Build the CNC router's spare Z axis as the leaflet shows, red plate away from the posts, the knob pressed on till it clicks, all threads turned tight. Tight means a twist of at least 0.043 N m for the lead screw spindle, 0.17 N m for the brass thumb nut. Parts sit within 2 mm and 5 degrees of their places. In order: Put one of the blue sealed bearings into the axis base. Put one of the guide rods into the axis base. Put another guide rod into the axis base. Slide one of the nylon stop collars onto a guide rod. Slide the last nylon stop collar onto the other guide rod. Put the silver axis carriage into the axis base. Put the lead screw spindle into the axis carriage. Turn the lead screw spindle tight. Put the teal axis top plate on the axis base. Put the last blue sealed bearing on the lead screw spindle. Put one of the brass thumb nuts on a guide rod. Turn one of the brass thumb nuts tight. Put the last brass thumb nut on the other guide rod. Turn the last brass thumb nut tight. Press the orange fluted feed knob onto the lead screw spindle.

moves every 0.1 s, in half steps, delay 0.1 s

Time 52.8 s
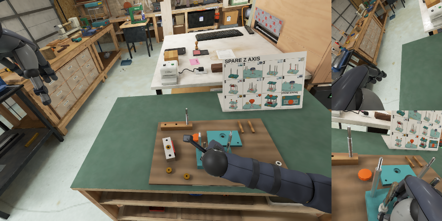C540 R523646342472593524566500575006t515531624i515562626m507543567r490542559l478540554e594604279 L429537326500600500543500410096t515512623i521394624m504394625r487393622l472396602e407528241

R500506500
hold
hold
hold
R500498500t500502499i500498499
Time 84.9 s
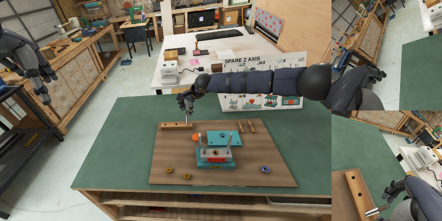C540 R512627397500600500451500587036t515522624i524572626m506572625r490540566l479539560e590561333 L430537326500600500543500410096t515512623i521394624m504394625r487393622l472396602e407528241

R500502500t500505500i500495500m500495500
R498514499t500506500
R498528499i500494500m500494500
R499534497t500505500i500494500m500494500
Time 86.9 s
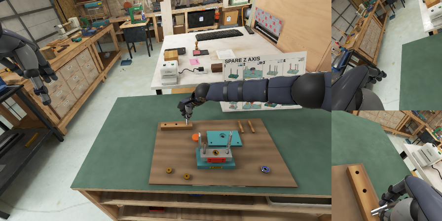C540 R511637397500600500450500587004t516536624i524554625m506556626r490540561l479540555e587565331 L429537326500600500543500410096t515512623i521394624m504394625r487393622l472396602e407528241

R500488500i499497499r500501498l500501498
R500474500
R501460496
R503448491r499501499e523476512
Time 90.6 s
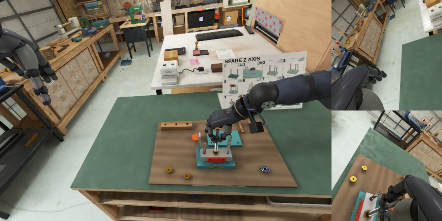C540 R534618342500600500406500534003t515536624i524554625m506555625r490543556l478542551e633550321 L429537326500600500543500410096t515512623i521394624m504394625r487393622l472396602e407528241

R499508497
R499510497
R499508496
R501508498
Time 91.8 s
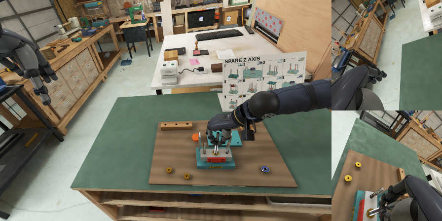C540 R534621341500600500422500562003t515536624i524553625m506555625r490543556l478542551e631558319 L429537326500600500543500410096t515512623i521394624m504394625r487393622l472396602e407528241

R499502502502590501500
R499502502500590500500
R499502502501588498500
R499502502501576498500e432550502
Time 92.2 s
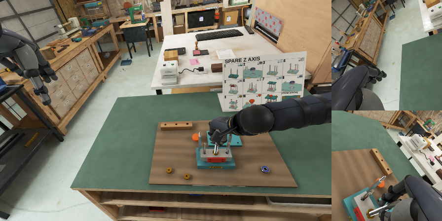C540 R534621341499600500476500597003t515536624i524553625m506555625r490543556l478542551e619571318 L430537326500600500543500410096t515512623i521394624m504394625r487393622l472396602e407527241

R500500500501558498500
R500500500501532498500
hold
hold
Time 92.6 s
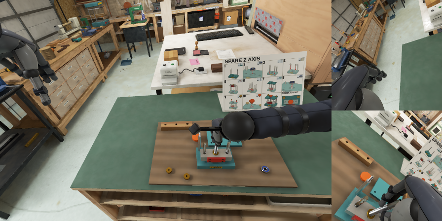C540 R533622342500600500511500599003t515536624i524553625m506555625r490543556l478542551e612576318 L429537326500600500543500410096t515512623i521394624m504394625r487393622l472396602e407528241

R500500500500478500500t501505499m500496499
R500500500500454500500t500502500i500499500m500499500
R500500500500428500500t500499500i500501500m500501500
R501498498498408499500t499498500i500502500m500503500e573434504
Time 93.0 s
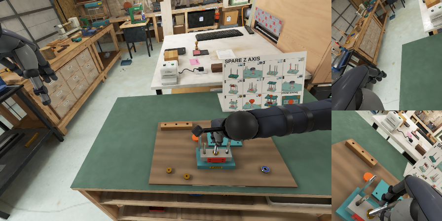C540 R533622341500600500488500599004t516535624i524554625m506555625r490543556l478542551e620570318 L429537326500600500543500410096t515512623i521394624m504394625r487393622l472396602e407528241

R501498498498398499500t499497500i500504500m500504500
R503496499500396500500t499496500i500505500m500505500
R503496499499404502500t500497500e539432509
R502496501499416502500t500499500i500505500m500503500r500499501l500499501
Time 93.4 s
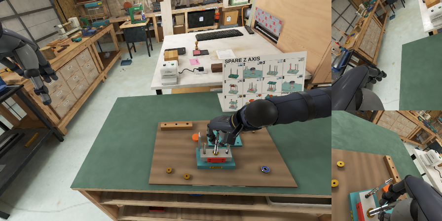C540 R534621341502600500423501564013t515531624i524558625m506560625r490543556l478542551e632556320 L430537327500600500543500410096t515512623i521394624m504394625r487393622l472396602e407528241

R501496503499424502500m500502500r500500503e504446520
R501496503497430501500r500499504l501498505
R501496503497434501500r500498507l501499503
R499498502499434502500l501499506
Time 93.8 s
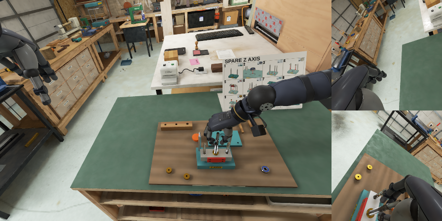C540 R534621341501600500401501514016t515531624i524562625m506562625r490542559l478540554e631546324 L429537326500600500543500410096t515512623i521394624m504394625r487393622l472396602e407527241

R499498502500428500500r500499504
R500498500500422500500r500500502l500499504
R500496500500416500500r500500502
R500498500498406499500
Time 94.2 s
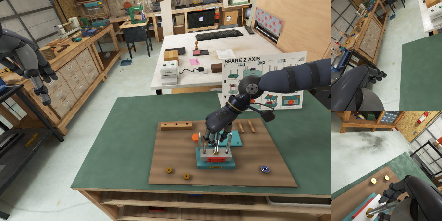C540 R534620342500600501408501461016t515531624i524562625m506562625r490540565l479539559e624548328 L430537326500600500543500410096t515512623i521394624m504394625r487393622l472396602e407527241

R497496501498396499500
R497496501498392499500e408508534
R497496501501390498500
R498496499501390498500e404494526
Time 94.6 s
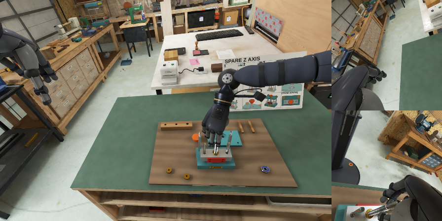C540 R534619342500600500461500408016t515531624i524562625m506562625r490540566l478539560e605550335 L430537327500600500543500410096t515512623i521394624m504394625r487393622l472396602e407528241

R500498500501394498500e410484522
R499498502501412498500
R500498500501434498500
R502500501501464498500
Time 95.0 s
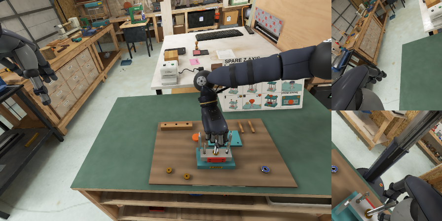C540 R533619342499600500530500405016t515531624i524562625m506562625r490540566l478539560e591548338 L429537326500600500543500410096t515512623i521394624m504394625r487393622l472396602e407528241

hold
R502500501
hold
Rt500505500i500495500m500495500
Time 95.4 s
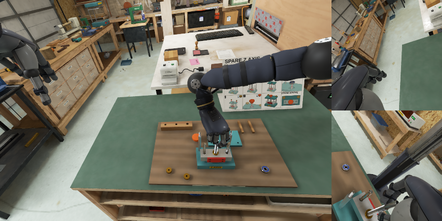C540 R534619342500600500540500408016t515531624i524562625m506562625r490540566l478539560e589548338 L430537327500600500543500410096t515512623i521394624m504394625r487393622l472396602e407528241

R501500498503500499500
Rt500505500i500495500m500495500
Rt500505500i500495500m500495500
Rt500501500i500495500m500495500
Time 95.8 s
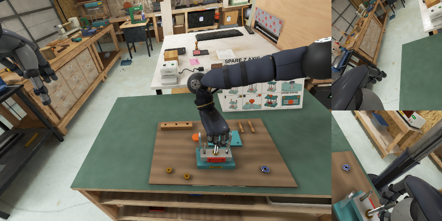C540 R534619342500600501540501408007t515535625i524557625m506558625r490540566l478539560e590548338 L429537326500600500543500410096t515512623i521394624m504394625r487393622l472396602e407528241

Ri500495500m501500500
R500500500500506500500t501505499i499499500m500498499e501492503
R500500500500524500500t501510497i499498499m500497498r500500498l501501499
R502500501500544500500t501512496i499498498m500495497r500500497l501500497
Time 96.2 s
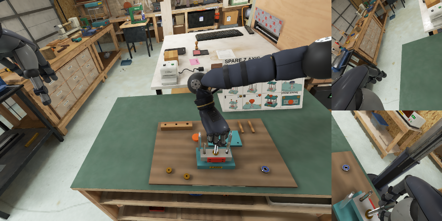C540 R534619342501600501536501407005t515536625i524554626m506556626r490540566l478539560e591547338 L429537326500600500543500410096t515512623i521394624m504394625r487393622l472396602e407528241

R502500501499568502500t501509497m500496498l501500497
R503500499499588502500t501507498r500500497l500500497
R503500499502598501500t501508498i499496499m499495498r500500497l500500497e584500482
R503500499502604501500t501509497m499494497
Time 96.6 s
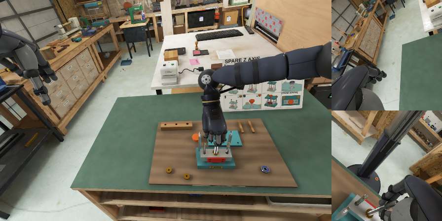C540 R534619342501600501482501402004t515537624i524555625m507557625r490540562l479539556e604548335 L429537327500600500543500410096t515512623i521394624m504394625r487393622l472396602e407528241

R503500499499606502500t501510496i498495498r500500497l501501498
R503500499501606503500l501501498e589488467
R503500499501600503500t501510497r500501497l500501498
R503500499501592503500
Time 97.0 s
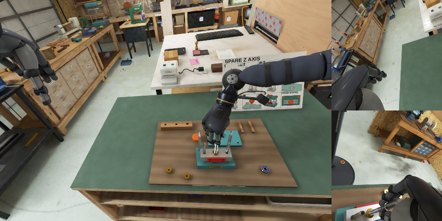C540 R534619342502600501418502443003t515537624i523555625m506556625r490540559l479540553e623546329 L429537327500600500543500410096t515512623i521394624m504394625r487393622l472396602e407527241

R501500498501582503500
R501500498501574503500m500494498r499501499l500501499
R499500496502570501500e531506479
R499500496500570500500e525536471
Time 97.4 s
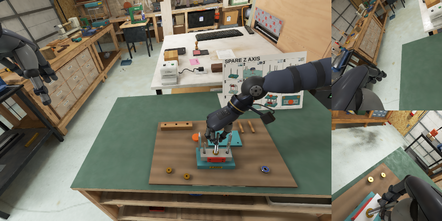C540 R534620342501600500400501499003t515538624i523555625m506556625r490541557l478541552e631545324 L429537326500600500543500410096t515512623i521394624m504394625r487393622l472396602e407528241

R499500497499572502500r500501499l500501499e521554465
R501500498502574501500e511568462
R500500500502582501500e494580462
R500500500502596501500
